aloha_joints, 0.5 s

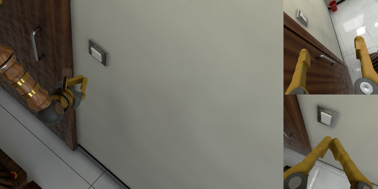R joints 150 -15 -53 135 110 -74 52, 447 -361 1322, 82 21 -53, 23 -97 -4, 0. L joints 145 37 33 118 25 -32 66, 420 50 1321, 5 -87 -49, -98 6 -19, 100. Torso joints 592. Camera -57 -851 2675, 40 21 -89, 64 -76 11
[2.529, 0.641, 0.571, 2.053, 0.440, -0.556, 1.151, 1.00, 2.613, -0.258, -0.916, 2.351, 1.913, -1.284, 0.900, 0.00, 0.592]

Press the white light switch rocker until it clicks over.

[2.529, 0.642, 0.571, 2.054, 0.440, -0.555, 1.151, 1.00, 2.644, -0.296, -0.484, 2.281, 2.344, -0.863, 0.830, 0.00, 0.592]
